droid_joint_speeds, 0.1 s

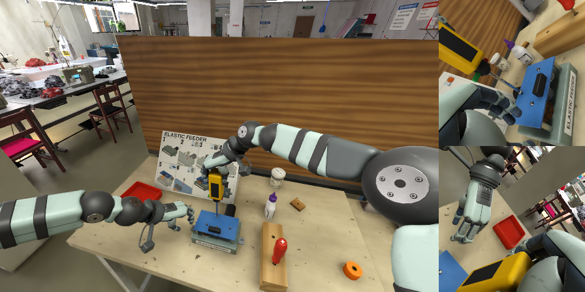R joints 130 -4 37 69 -10 -47 -54, 528 99 269, 0 -1 -100, 6 100 -1, 35, tips 12 11 104, 17 59 105, 3 59 105, -11 59 102. L joints 127 68 41 128 25 5 -81, 446 187 136, 11 -12 -99, -69 70 -17, 30, tips 13 -18 104, 20 -61 105, 5 -61 105, -8 -34 56. Torso joints 782. Base. Camera 141 17 673, 81 14 -56, 17 -99 0

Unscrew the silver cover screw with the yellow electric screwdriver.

[0.16, 0.09, 0.04, 0.02, -0.01, -0.15, 0.06, 0.74, 0.000, 0.000, 0.000, 0.000, 0.000, 0.000, 0.000, 0.000, 0.000, 0.000, 0.000, 0.000, -0.02, -0.46, 0.10, 0.15, 0.13, 0.58, 0.87, 0.62, 0.000, 0.000, 0.000, 0.000, 0.000, 0.000, 0.000, 0.000, 0.000, 0.000, 0.000, 0.000, 0.002, 0.000, 0.000, 0.00]
